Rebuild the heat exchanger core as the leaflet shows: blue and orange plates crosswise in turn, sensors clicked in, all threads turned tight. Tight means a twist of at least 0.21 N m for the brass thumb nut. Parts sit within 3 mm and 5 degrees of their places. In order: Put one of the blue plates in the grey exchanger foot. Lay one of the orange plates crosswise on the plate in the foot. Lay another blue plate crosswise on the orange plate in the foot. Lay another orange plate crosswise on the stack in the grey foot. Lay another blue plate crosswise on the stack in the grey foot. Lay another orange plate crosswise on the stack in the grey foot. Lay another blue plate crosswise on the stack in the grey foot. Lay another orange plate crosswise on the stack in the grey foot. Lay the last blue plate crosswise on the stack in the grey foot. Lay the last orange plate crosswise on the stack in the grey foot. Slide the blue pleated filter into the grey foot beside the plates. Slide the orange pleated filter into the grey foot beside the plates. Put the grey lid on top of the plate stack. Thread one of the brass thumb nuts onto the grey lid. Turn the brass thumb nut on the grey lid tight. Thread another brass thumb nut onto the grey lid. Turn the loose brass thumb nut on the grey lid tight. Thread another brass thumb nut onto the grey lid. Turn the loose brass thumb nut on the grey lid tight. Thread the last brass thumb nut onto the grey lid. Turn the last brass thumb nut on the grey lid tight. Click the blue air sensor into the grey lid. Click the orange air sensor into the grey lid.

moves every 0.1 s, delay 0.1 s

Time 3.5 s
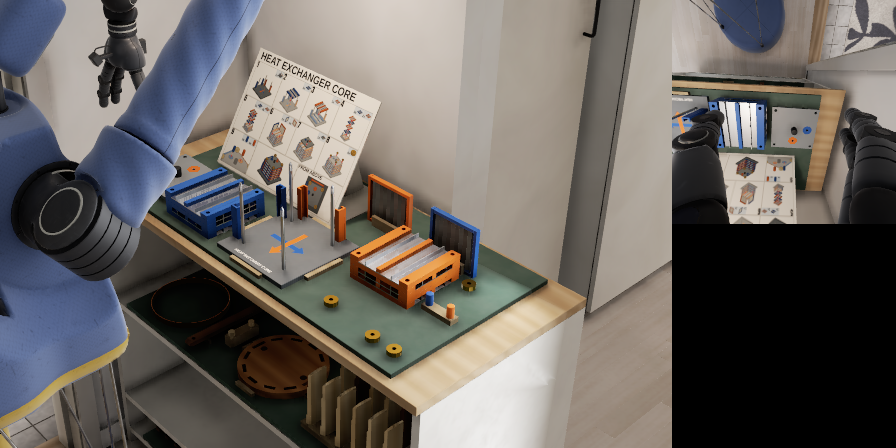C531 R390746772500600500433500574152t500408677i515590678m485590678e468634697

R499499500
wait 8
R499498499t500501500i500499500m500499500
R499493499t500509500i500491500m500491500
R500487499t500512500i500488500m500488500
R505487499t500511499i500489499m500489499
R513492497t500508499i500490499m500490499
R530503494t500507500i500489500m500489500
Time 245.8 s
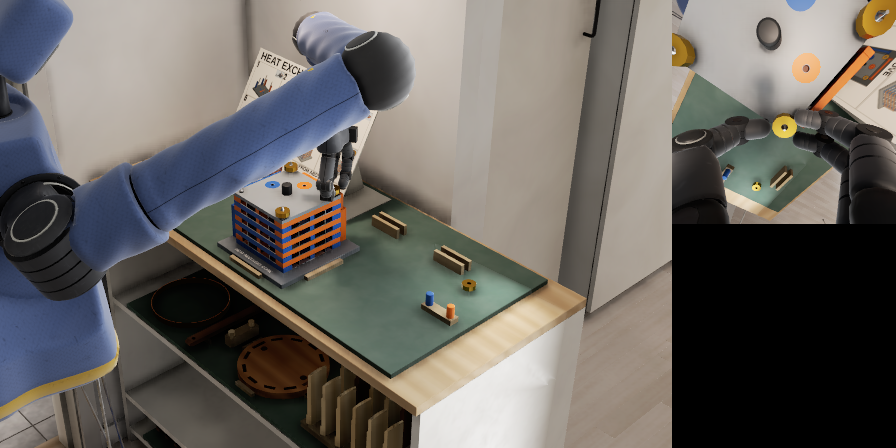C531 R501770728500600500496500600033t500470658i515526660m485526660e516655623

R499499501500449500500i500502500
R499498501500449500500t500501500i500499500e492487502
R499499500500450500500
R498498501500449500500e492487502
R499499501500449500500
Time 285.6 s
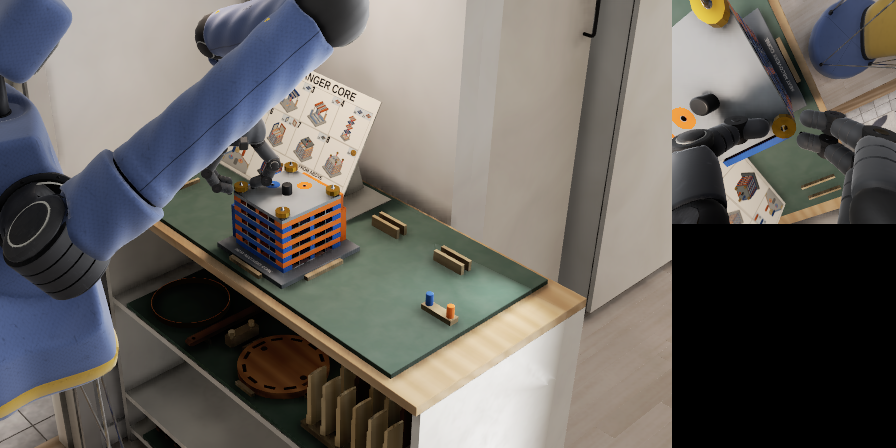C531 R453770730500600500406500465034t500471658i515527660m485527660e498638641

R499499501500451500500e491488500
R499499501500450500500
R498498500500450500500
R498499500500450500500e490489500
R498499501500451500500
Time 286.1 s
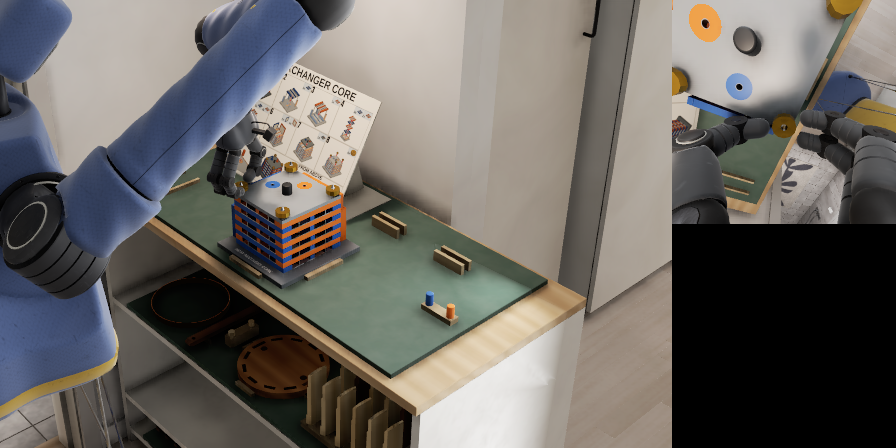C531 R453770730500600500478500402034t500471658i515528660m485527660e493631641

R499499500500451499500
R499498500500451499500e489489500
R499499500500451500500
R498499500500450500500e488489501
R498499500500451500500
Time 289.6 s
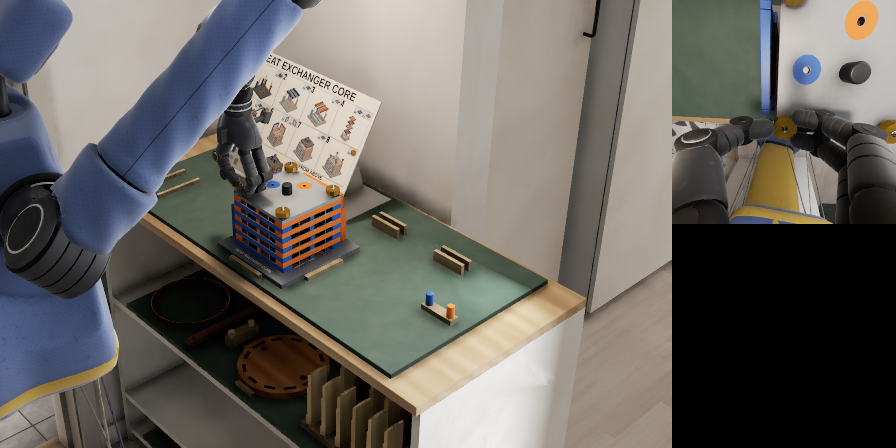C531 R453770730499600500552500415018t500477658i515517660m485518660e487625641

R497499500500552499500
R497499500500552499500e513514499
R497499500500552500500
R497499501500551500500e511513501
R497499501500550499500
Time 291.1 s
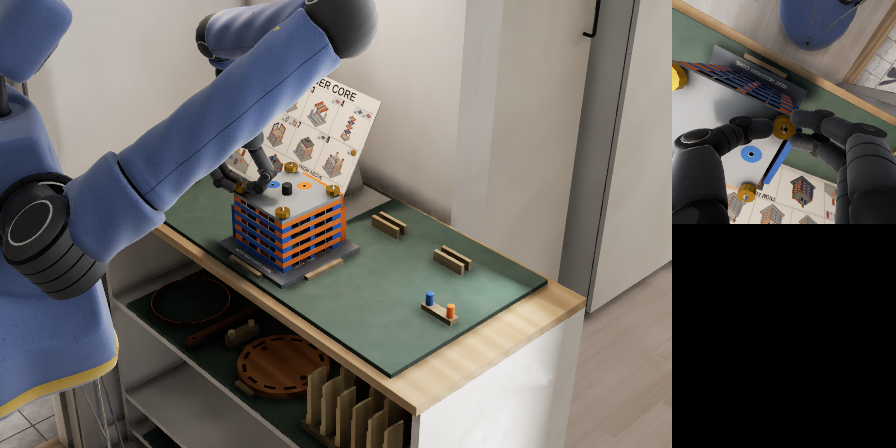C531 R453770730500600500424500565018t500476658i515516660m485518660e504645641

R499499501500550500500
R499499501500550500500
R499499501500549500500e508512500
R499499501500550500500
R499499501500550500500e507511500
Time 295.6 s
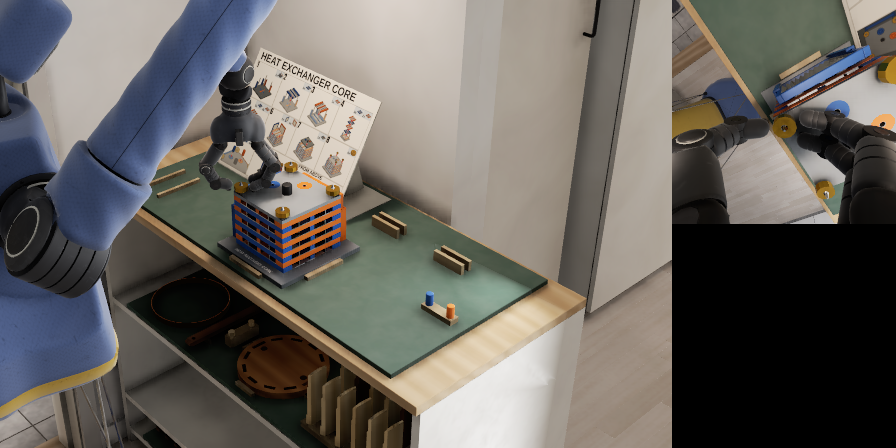C531 R452770730500600500594500535034t500471658i515527660m485527660e475616643

R499500500500453500500
R499500500500472500500
R498500501500490500500
R499499501
hold
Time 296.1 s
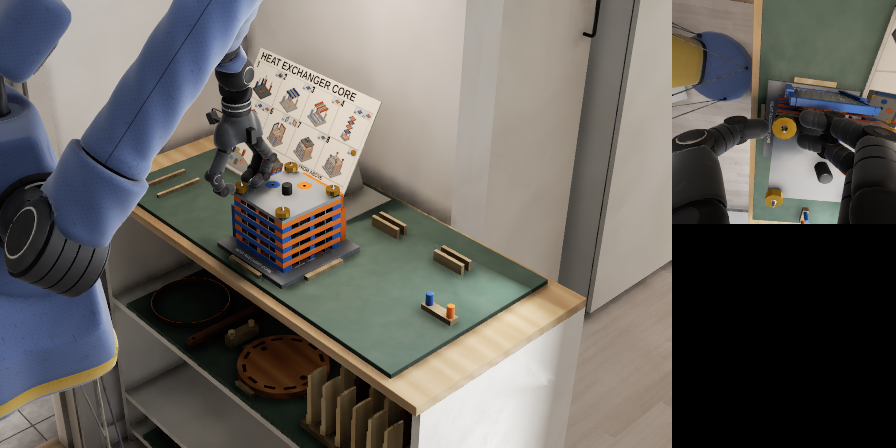C531 R453770730500600500569500572034t500471658i515527660m485527660e471613644

hold
Rt500501500m500499500
R499499500500501500500t500505500i500495500m500495500
R499499500500502500500
R499500500500503500500t500504500m500495500
R498500501500503500500t500498500i500495500m500495500
R498499501500503499500i500495500m500495500
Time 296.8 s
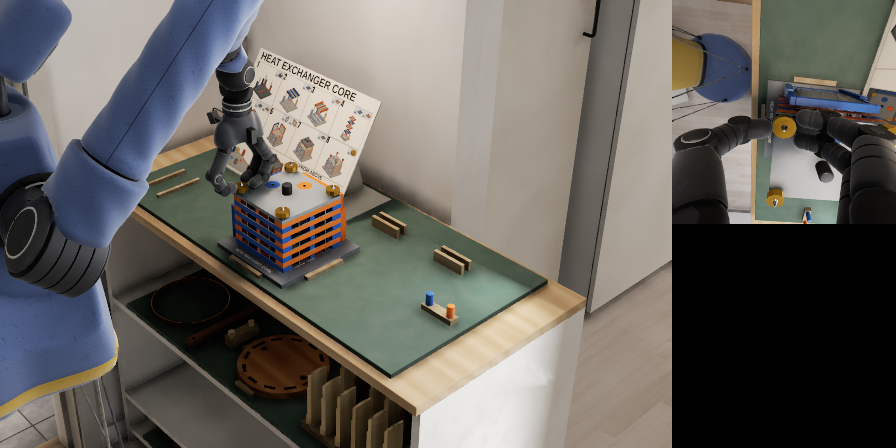C531 R453770730500600500572500569024t500475658i515522660m485521660e472613644

R499499501500505499500m500495500
R498499500500511500500i500495500m500499500
R498499500500519500500i500495500m500501500
R498499500500532500500t500502500i500501500m500499499e511508499
R498500499500543500500t500506498i500498498m500495498
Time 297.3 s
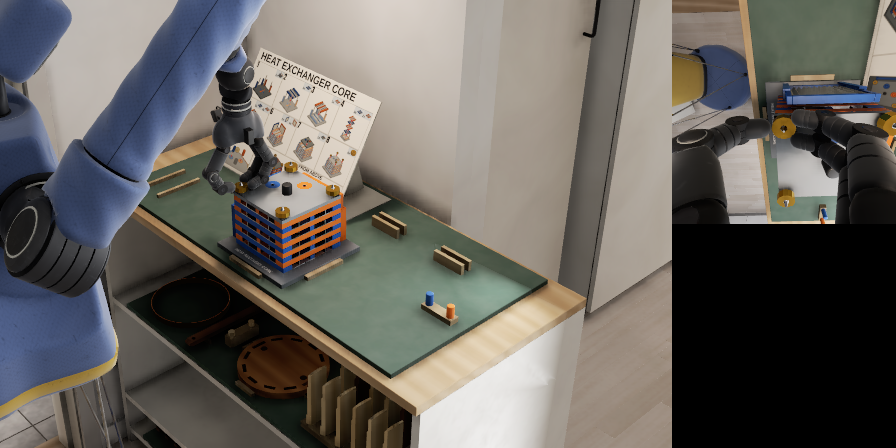C531 R453770730500600500585500552023t500473658i515517660m485520661e474615644

R499500499500549500500t500510497i500496497m500492497e516512498
R498500499500550500500t500511495i500492496m500490495
R498500499500551500500t500508496
R497500499500551500500t500509496i500491496m500489495e516513499
R497500499500551500500
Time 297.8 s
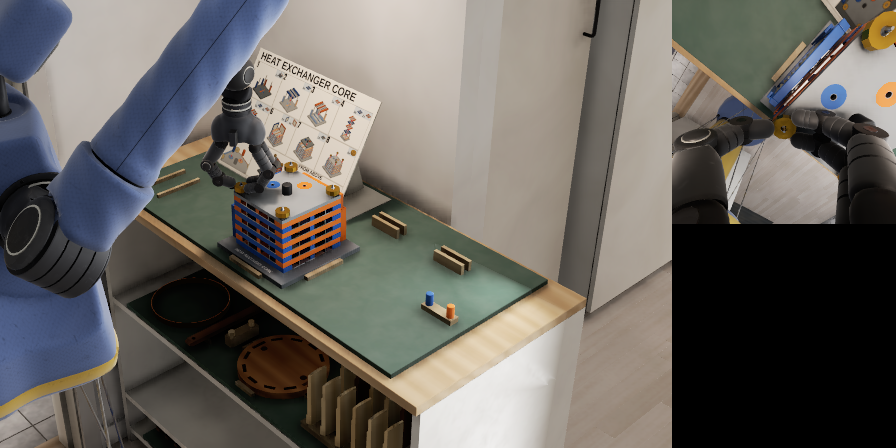C531 R453770730500600500591500459019t500477658i515518660m485519660e482621642

R497500500500551500500
R497500500500550500500e515514499
R497500500500550500500
R496500500500550500500e513514500
R496500500500550500500e513514500
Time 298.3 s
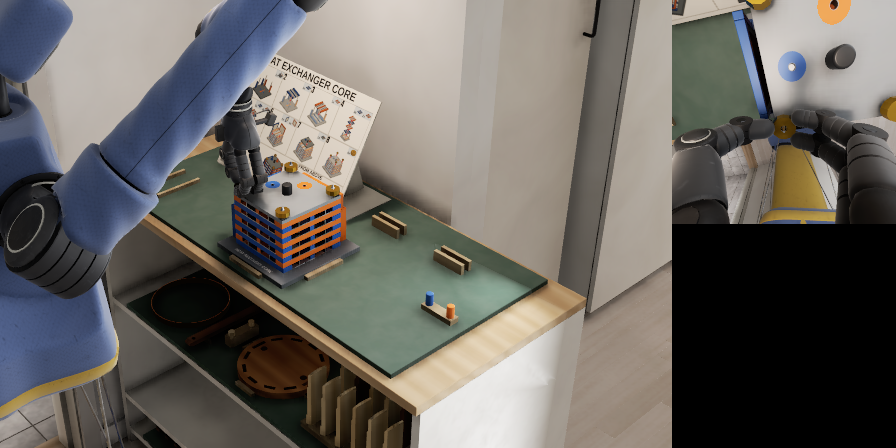C531 R453770730500600500531500405019t500477658i515518660m485519660e489628641

R496500501500550500500e513514500
R496500501500551500500e513515500
R497500501500550500500e513515501
R497500502500550500500
R497500502500550499500e513515501
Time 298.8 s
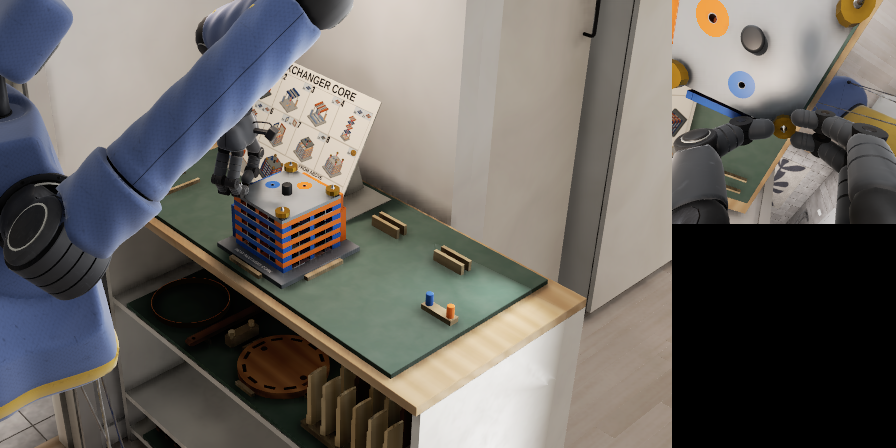C531 R453770730500600500445500417019t500477658i515517660m485519660e496634641

R497500502500551499500e510514501
R497500502500551500500
R498500502500551500500e511514500
R498500502500551500500
R498500503500551499500e510513501
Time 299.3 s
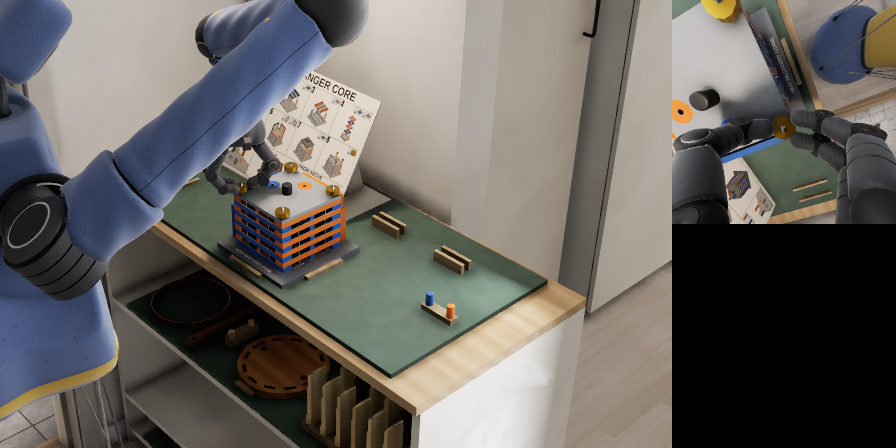C531 R453770730500600500400500501018t500477657i515516660m485520661e501641641

R499500503500551500500
R499500503500552500500e509513501
R500500503500551500500
R500500503500537499500
R501500503500518499500
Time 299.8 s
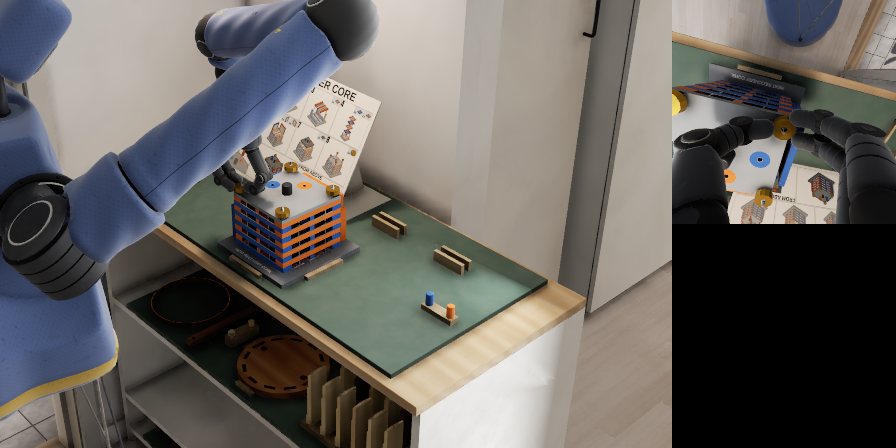C531 R452770729500600500434500575018t500477657i515514660m485521661e505647641

hold
Ri500497497m500486494
hold
R502500503501515500500t500514493i500492494m500482491
R502500503501535500500t500516492i500491494m500480490e506509498
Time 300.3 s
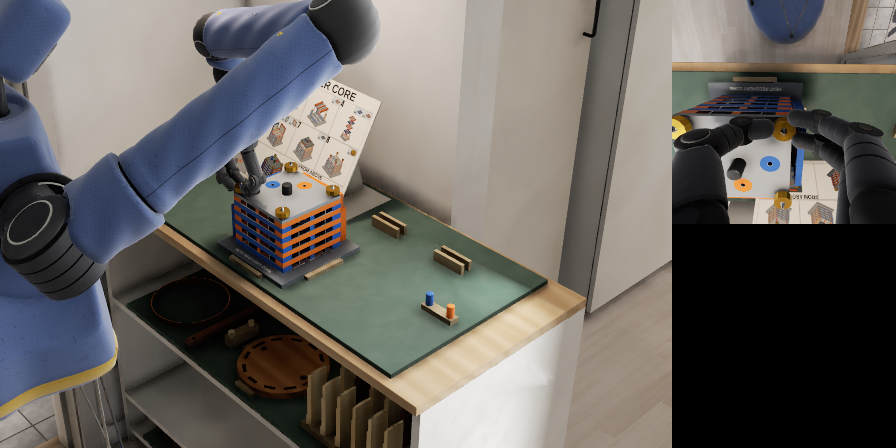C531 R452770729501600500442500581017t500477658i515512659m485521661e505647642

R502499503500535500500t500518492i500490494m500478490
R503499503500519500500t500517492i500490494m500480491
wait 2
R503498503t500512494i500495496m500485494
Rt500504499i500498499m500495499
R503497503t500499500i500501500m500501500
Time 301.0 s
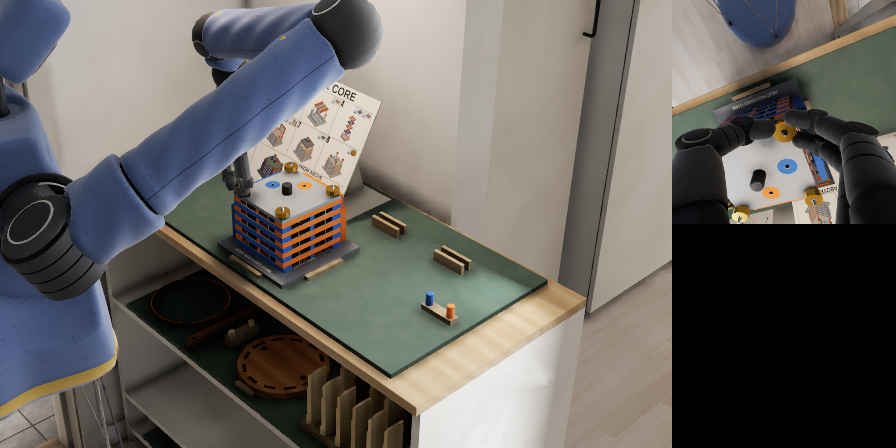C531 R451770729501600500469501595015t500478658i515509659m485522662e506649642

R504495503t500497500i500503500m500502500
R504490503t500496499i500505499m500503499
R504483502t500496499i500505499m500503499
R509476499500498500500t500499500i500504499
R515475493500493501500t500501501i500504499m500499500e500485477
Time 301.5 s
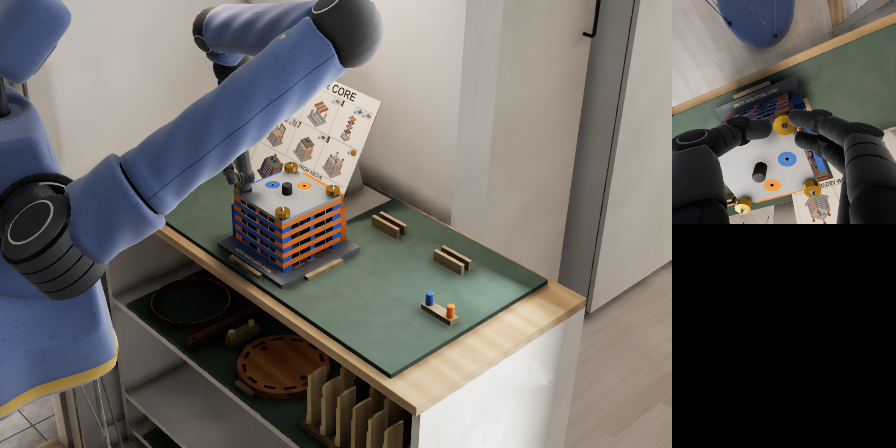C531 R454765730501600500468500595024t500474657i515514659m485525661e505646639

R527483483500484500500i500508501e505489467
R540493474500476500500m500497500e510495458
R549498469500471500500t500501500m500498499e512499453
R552499468499469500500e510498453
R552499468499469499500i500501500e508499455
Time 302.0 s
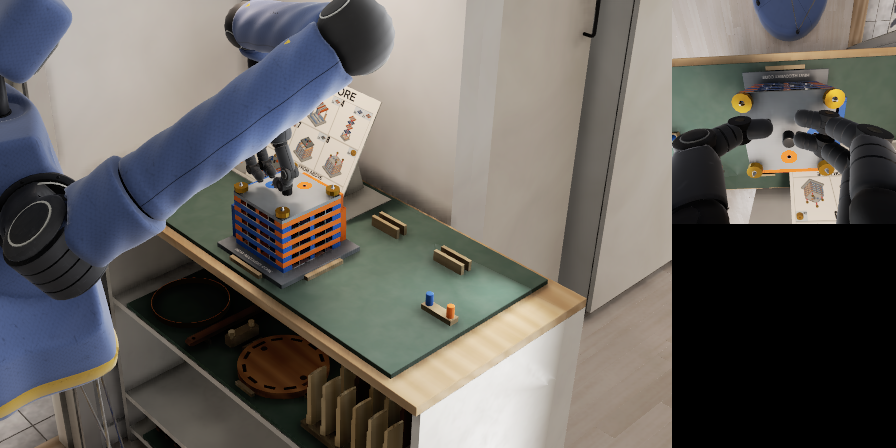C531 R475761717500600500432499573024t500476658i515522660m485523660e510642617

R551499469499469499500e506500457
R551498468500469499500e504500458
R552499468500469499500e503500460
R552498468499469499500e502500463
R551499468499469499500e500500467
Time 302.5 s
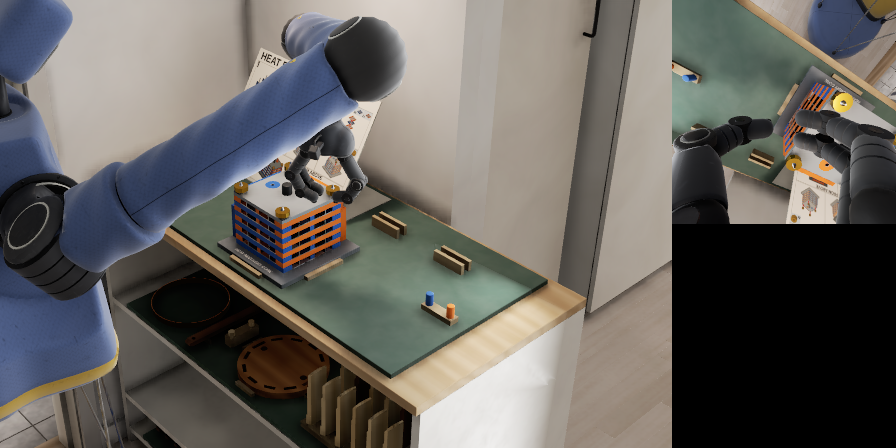C531 R506760698499600500402499520024t500476658i515522660m485522660e512642595

R551499468499469499500e499500469
R552501468500469499500e500502471
R552512468500469499500e503507476
R552526468499469499500
R551543469499469498500
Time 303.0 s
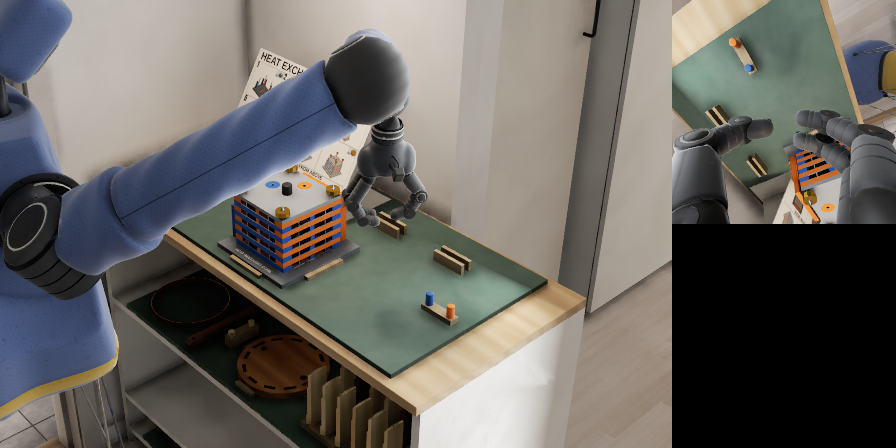C531 R534768682499600500407499464024t500476658i515522660m485522660e513645580

R548554471500471498500
R535558478500479498500e522543490
R521553486500487499500e521544494
R508538494e516535498
R501520499500498498500e510523498
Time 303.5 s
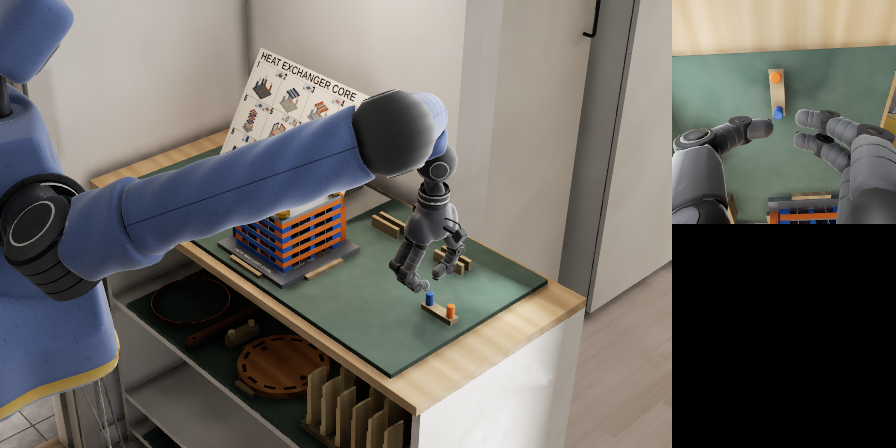C531 R549793673499600500420499440024t500476658i515522660m485522660e522662576

R497507501
hold
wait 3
R499499501
hold
R500498501
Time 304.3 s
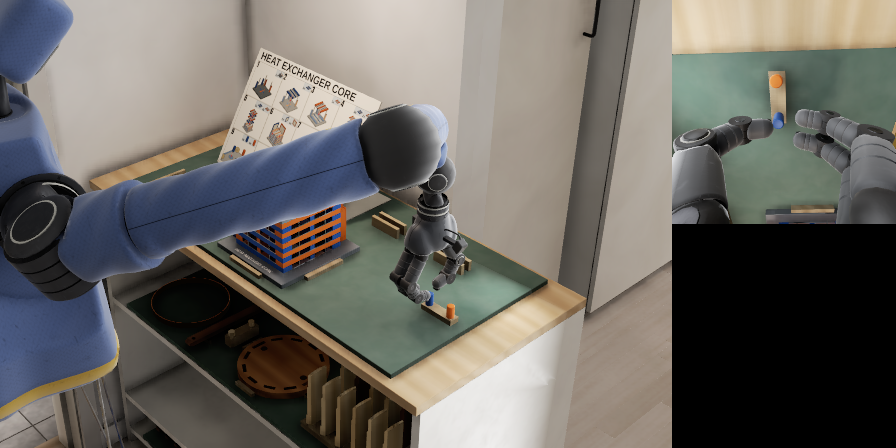C531 R548795673500600500420500439024t500476658i515522660m485522660e523665576

hold
hold
hold
R500500504e503507503
R501503508e506514505
R501507507e508519504
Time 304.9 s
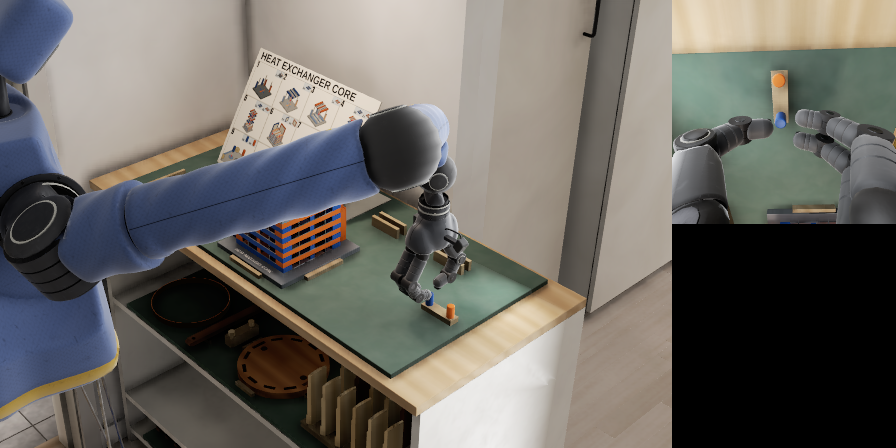C531 R549795675500600500420500439024t500476658i515522660m485522660e524667577

R500510503e507518501
R500511501500500500500e506516500
R499511500e505513501
R498506501
R498502501
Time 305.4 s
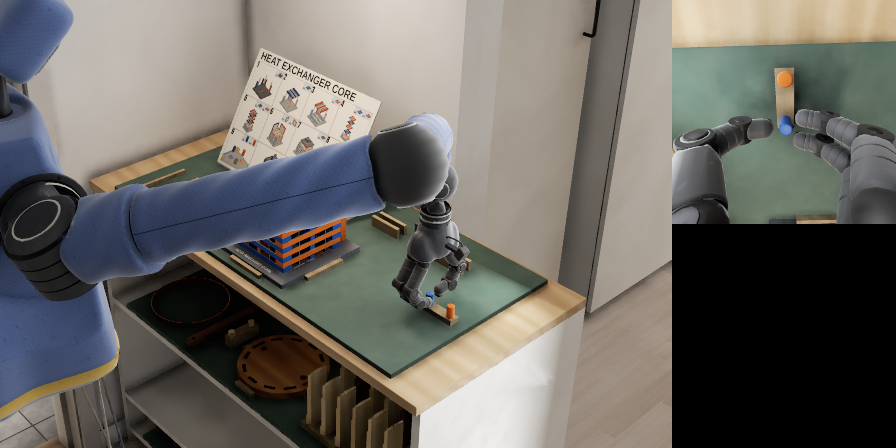C531 R550801676500600500420500439024t500476658i515522660m485522660e526673577

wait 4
R499498500
hold
hold
hold
Rt500505501i500495500m500495500
hold
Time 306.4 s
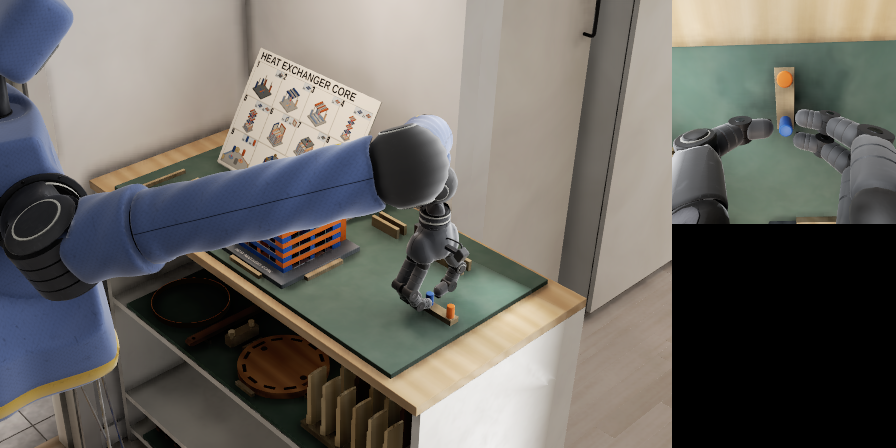C531 R550801676500600500420500439023t500477658i515521660m485522660e526673577

Ri500495500m500495500
Rt500504500i500495500m500495500
Ri500495500m500495500
Rt500503500i500495500m500495500
Rt500504500i500495500m500495500
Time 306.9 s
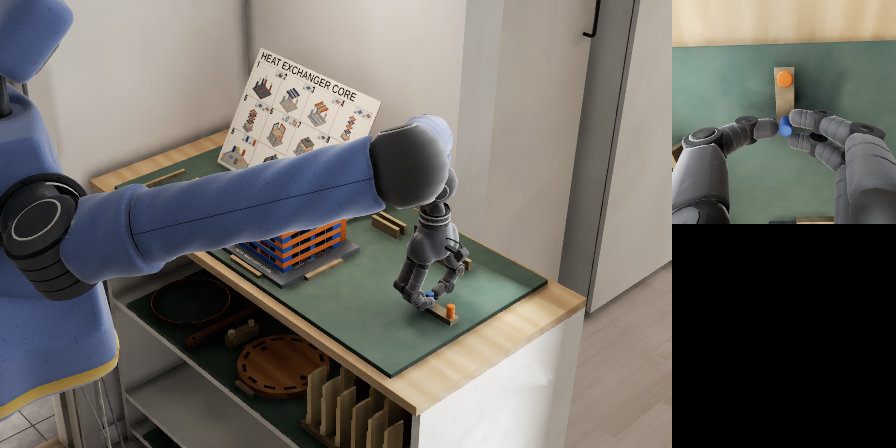C531 R550801676500600500420500439008t500483659i515514660m485514660e526673577

Rt500504500i500495500m500495500
Rt500499499i500500499m500495500
Rt500501498i500499499m500500499
Rt500503498i500498499m500499499
Rt500504498i500497499m500500499
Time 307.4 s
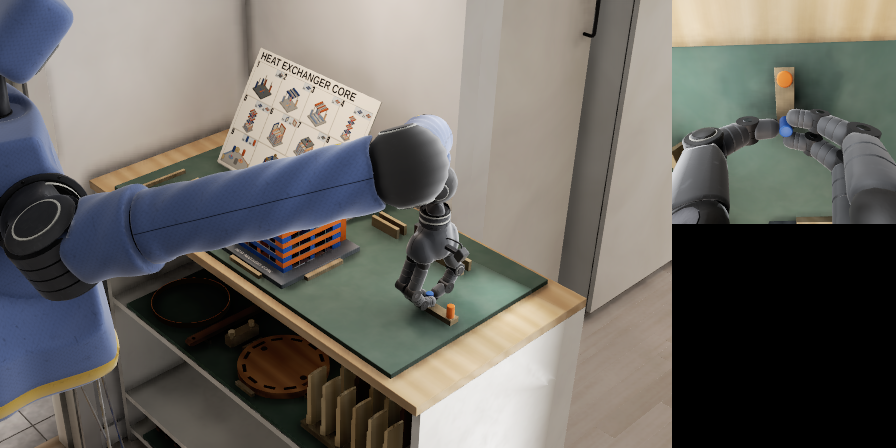C531 R550801676500600500420500439004t500484658i515512660m485510660e526673577

R499498500
R498497500t500503499i500497499m500498499
R498496500
R499495500
R499494500
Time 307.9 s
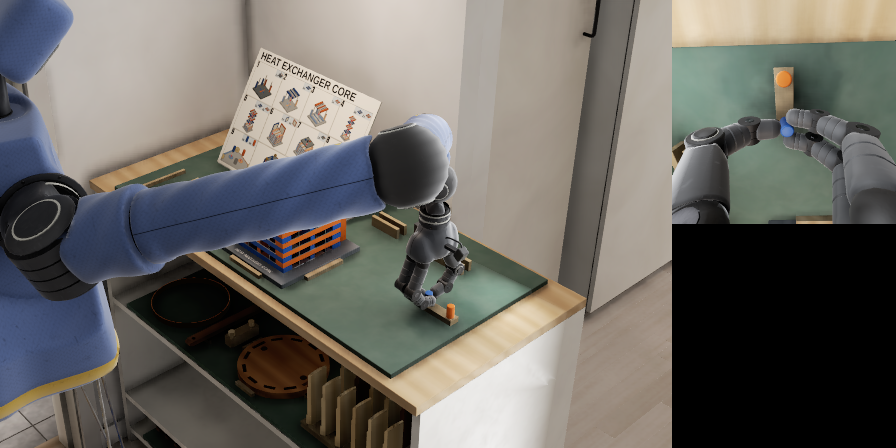C531 R550800675500600500420500439003t500486658i515512660m485510660e526673577

R499493501
R499491501
R499488500
R495477503
R488461508e492480502
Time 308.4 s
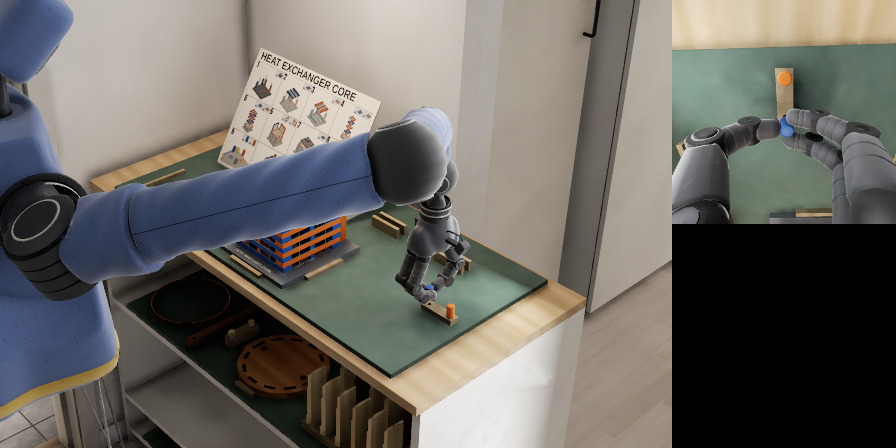C531 R549793676500600500420500440003t500486658i515512660m485510660e525670576

R477447518e489471509
R464439529500499500500i500496498e487466517
R456437537t500503499m500498499
R452441540499498501500i500495498m500497499
R452451540499498501500e482463533
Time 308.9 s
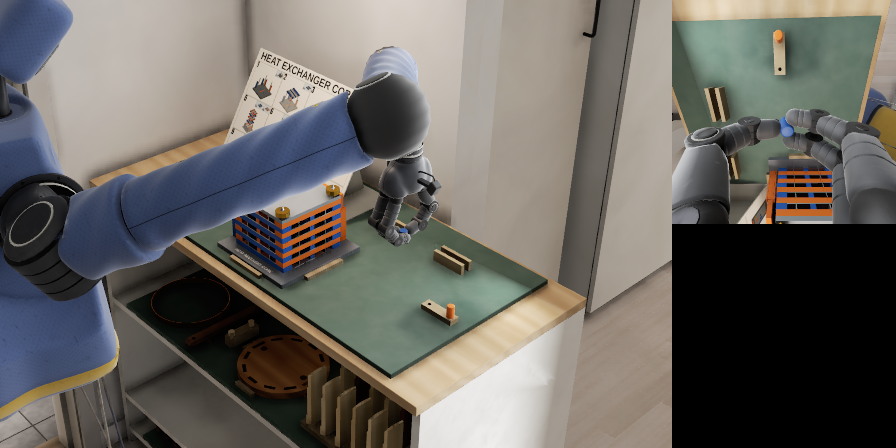C531 R531765690501600500421501438002t500486659i515511660m485510660e518653584

R451467540t500504499e480464536
R450482539500499501500t500504498e486477537
R450493540500498501500e494491537
R451498540e497498539
R451500540500498501500e496499540
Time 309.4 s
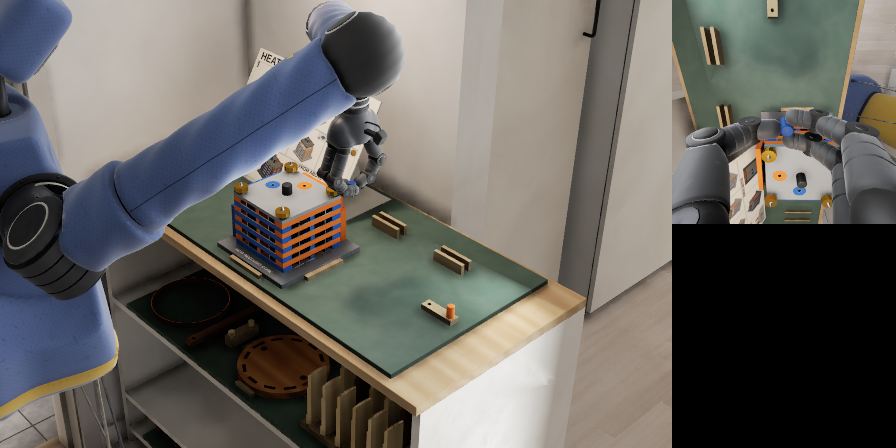C531 R503757712500600499423500436002t500486659i515511660m485509660e510641604

R451499539e494499541
R451498539501499500500e493500541
R451499539501499500500e491501542
R451499539501498500500e489501543
R452505538e489505545
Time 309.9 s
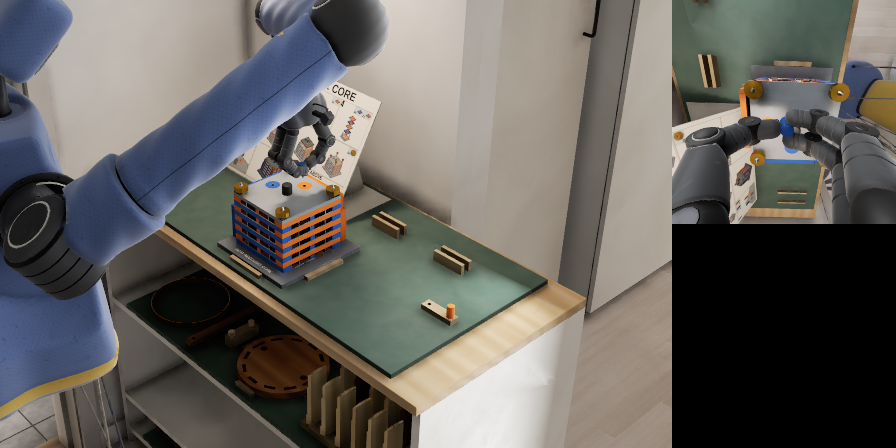C531 R478757732501600500425501434002t500486659i515511660m485509660e504639628

R455515537500499501500e491511546
R464521529500499501500
R477519518
R488512508
R495506502
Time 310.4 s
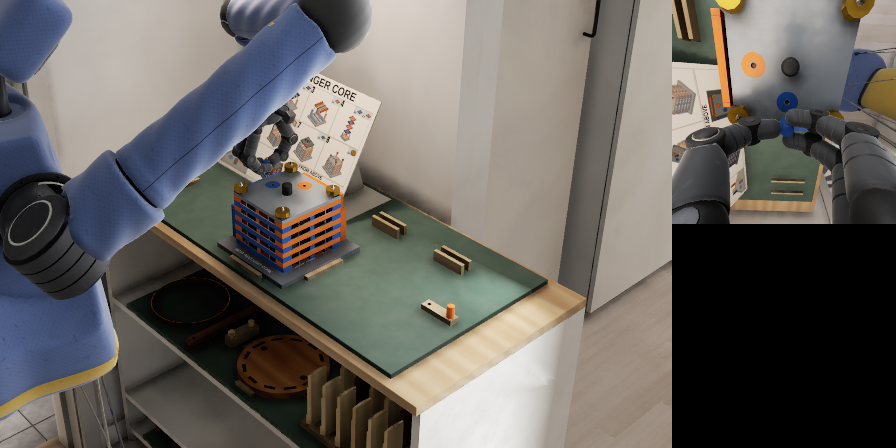C531 R465765743500600499426500433002t500486659i515511660m485509660e501644645

hold
hold
Ri500495497
hold
hold
R499499501
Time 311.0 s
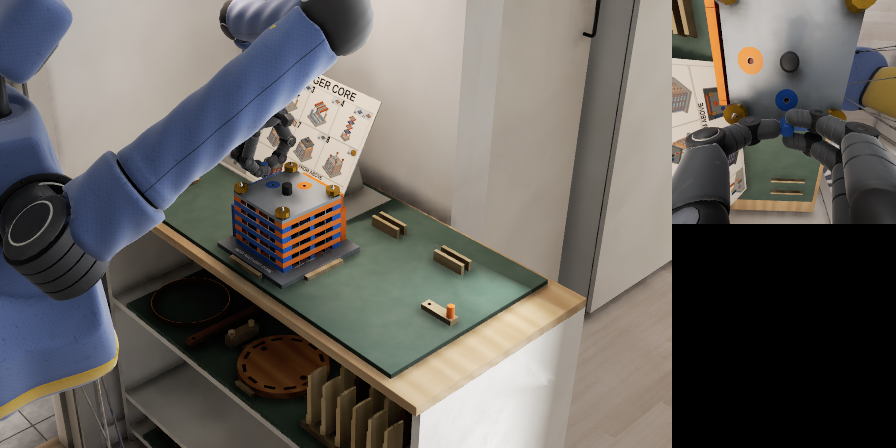C531 R465766743500600500426500433002t500486659i515511660m485509660e501644645

hold
hold
hold
R503501495
R508503490499500501500
R509503488498500501500
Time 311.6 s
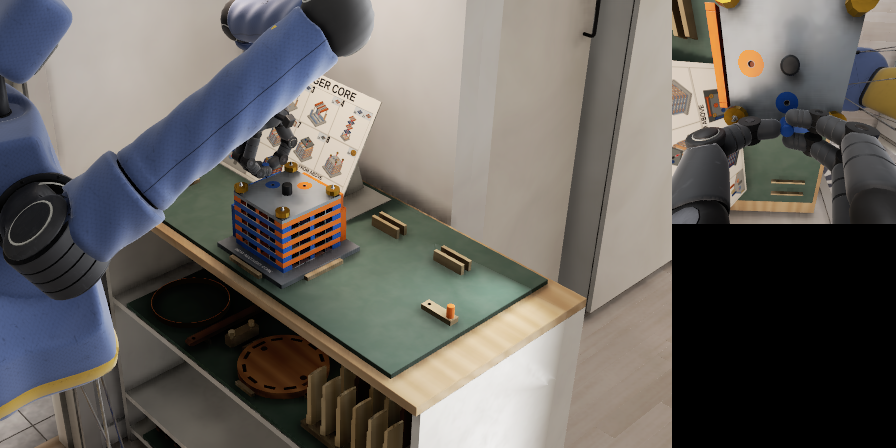C531 R467766741499600499426499433002t500486659i515511660m485509660e503645643

R508504490498500501500
R503505495
R500505499
R498503501
hold
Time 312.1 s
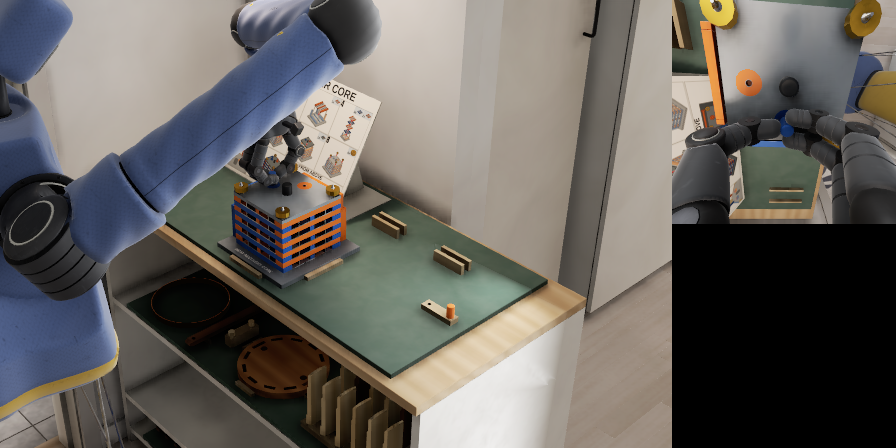C531 R469769738498600498426497433002t500486659i515511660m485509660e504647642

hold
R499499500
Rt500505498i500494496m500497498
R499500500t500508496i500491495m500494497
R499501500t500512493i500490495m500492495
hold
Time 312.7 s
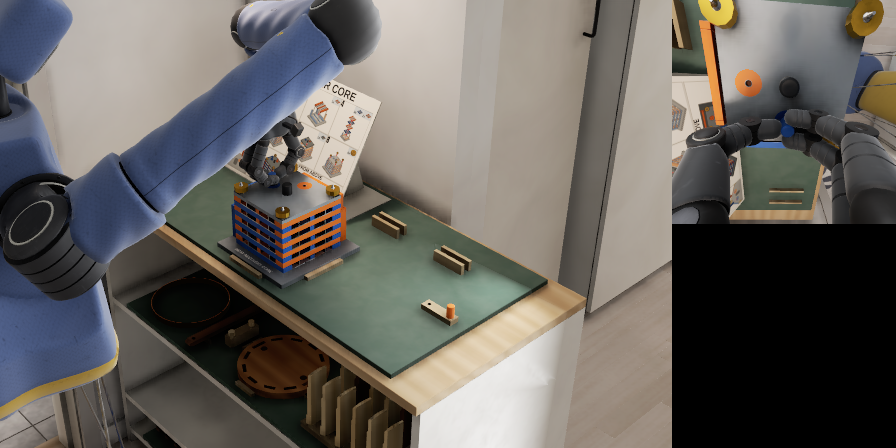C531 R469769738498600498426497433000t500487658i515508659m485508659e505647642

R498501500t500510494m500493496
R498503500t500508495i500494497m500496498
R497506500t500509495i500493497m500496499
R497508500t500510494i500492496m500495498
R498510500e501504504
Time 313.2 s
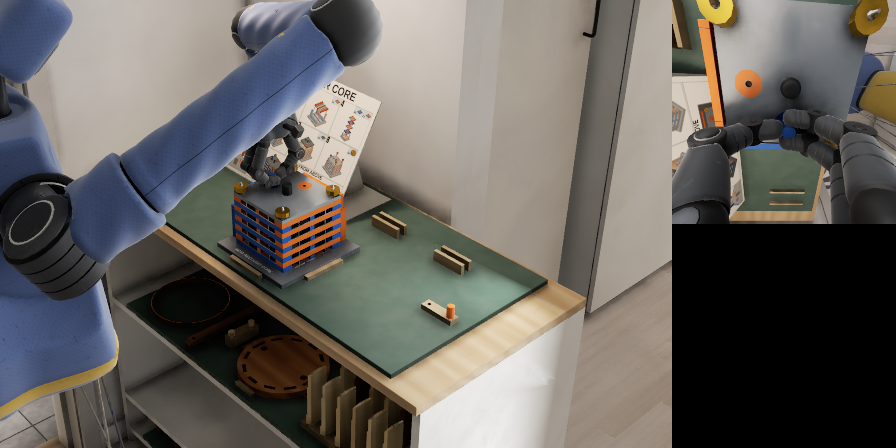C531 R470771738498600498426497433000t500488657i515508657m485504656e505648642

Re501503503
R497506499i500493498
R497503499
R497499499
R497496499
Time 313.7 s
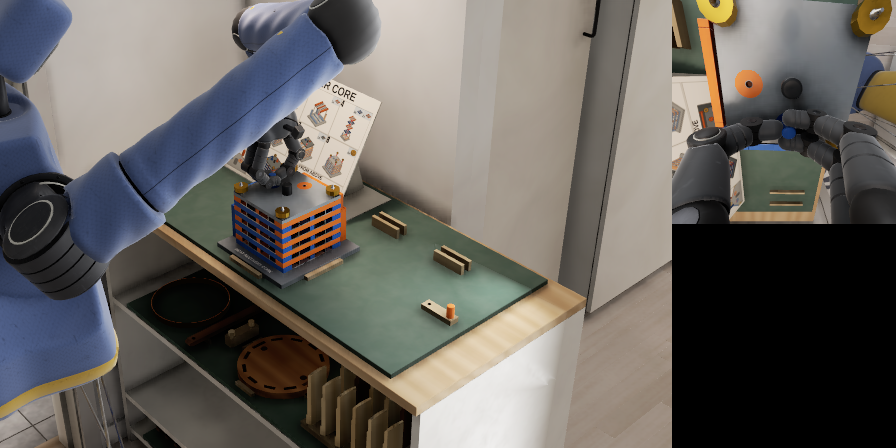C531 R470770738498600498426497433000t500488657i515507658m485504657e504647642

R497495499
R497495499
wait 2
R497497500t500508495i500495497m500498498
R497498500t500500498i500503499m500506500
Rt500491502i500512501m500515502
R497497500t500488503i500514501m500516502
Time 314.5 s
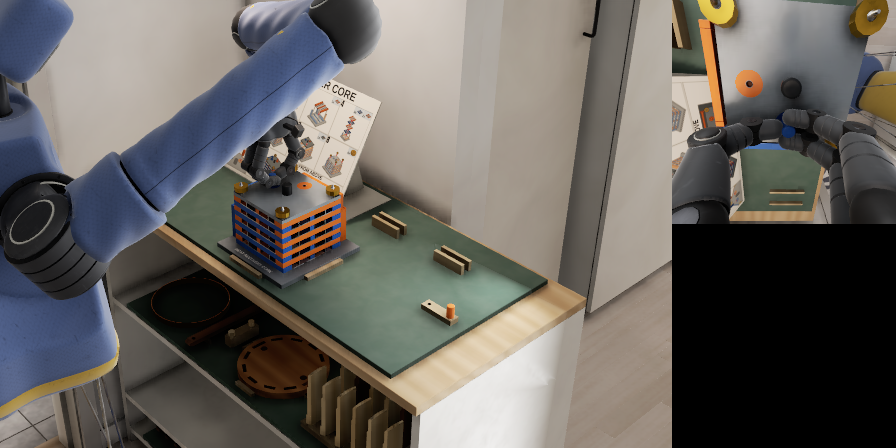C531 R470770738498600498426497433000t500487658i515509659m485505657e504647642

R497496499t500489501i500515502m500519503
R498495499i500510501m500513502
R499491500t500498498i500503500m500505500
R500485500m500499500
R505479496i500498500m500498500
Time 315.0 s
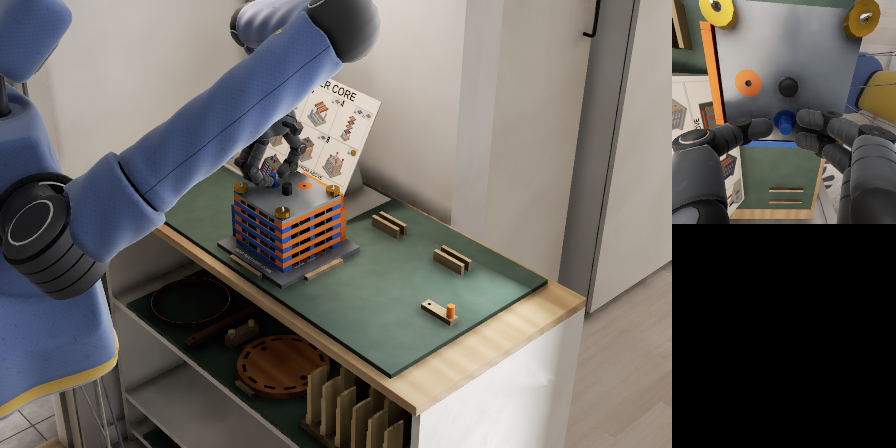C531 R469766738498600498426497433026t500476658i515524660m485524660e504645641

R512477489t500500501
R526484477500501500500i500499500
R539494466500503500500e513498459
R546499459500503500500e514501453
R547499458500503499500e513502452
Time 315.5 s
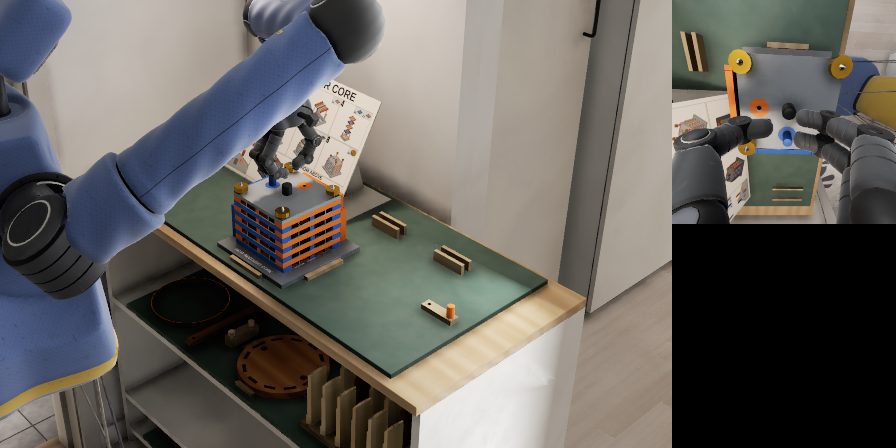C531 R483760727498600498424497435025t500475659i515523660m485523660e508641623

R547499458500503499500e512504453
R546498459500503499500e510505454
R547499458500503499500e508506454
R547499458499503499500e506506457
R547499458499503499500e505506459
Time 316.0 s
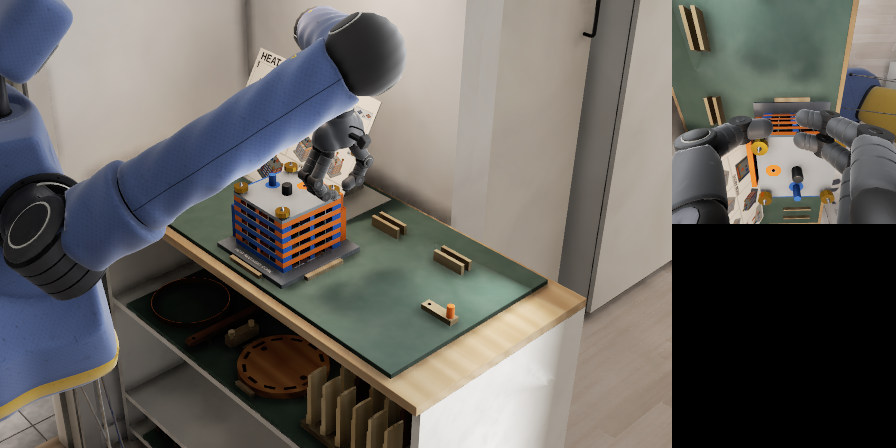C531 R511760703499600499421499439025t500475659i515523660m485523660e513644597

R547499458500503499500e504506460
R547499458500503499500e503507461
R547500458e502509464
R547510458500503499500e504514468
R548523458500503499500e507520470
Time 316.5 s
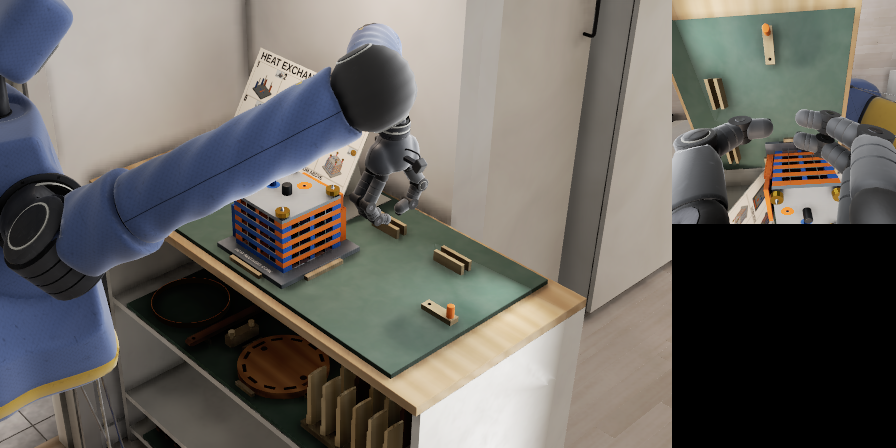C531 R534761683499600500418499443025t500475659i515523660m485523660e514648577

R546541459499503499500e512528475
R543556461499503498500e515535480
R533560471500502498500e515536487
R520556481
R508539492e513532495
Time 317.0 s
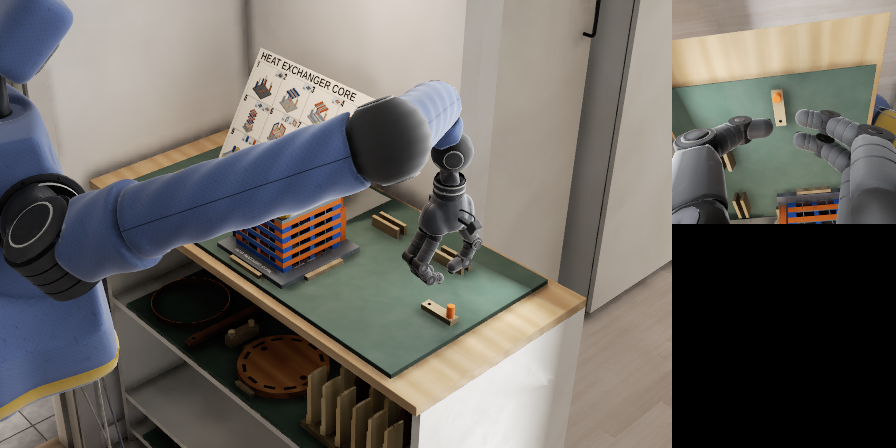C531 R557789663499600500416499446025t500475659i515523660m485523660e521664567

R500522498e511529495
R498508501e507520496
hold
hold
hold
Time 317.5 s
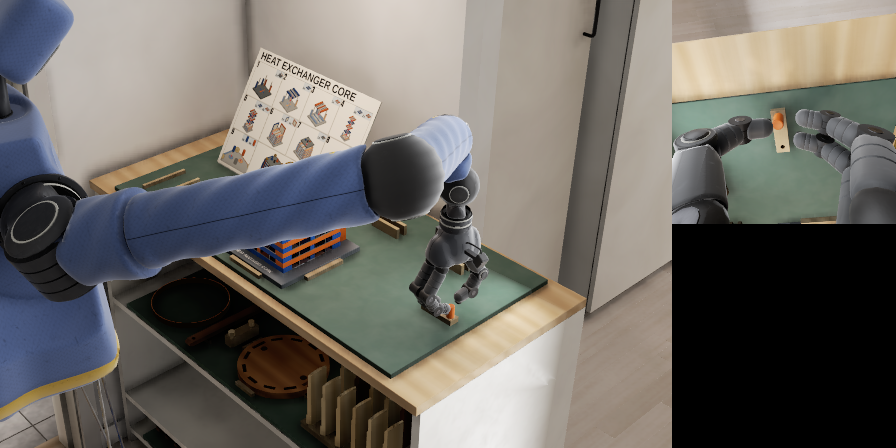C531 R558795663500600500416500446025t500475659i515523660m485523660e523671566

hold
R501499505
R503498508
R502498507
hold
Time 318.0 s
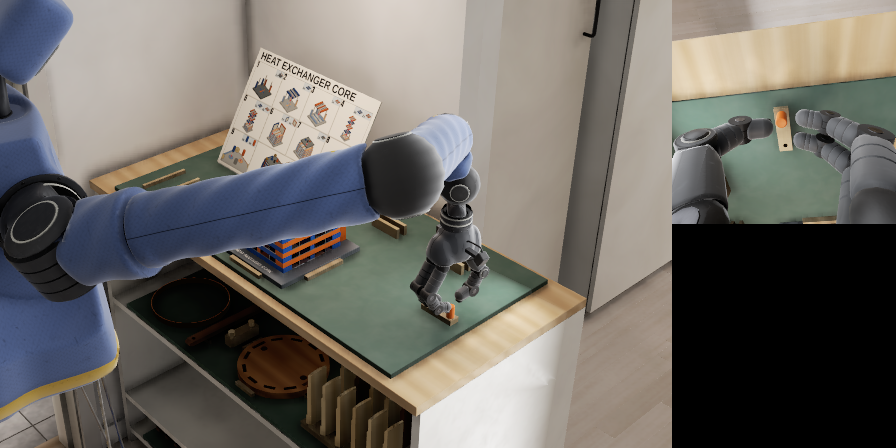C531 R559795665500600500416500446025t500475659i515523660m485523660e524671568

R499498501
hold
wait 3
R498498500
hold
hold
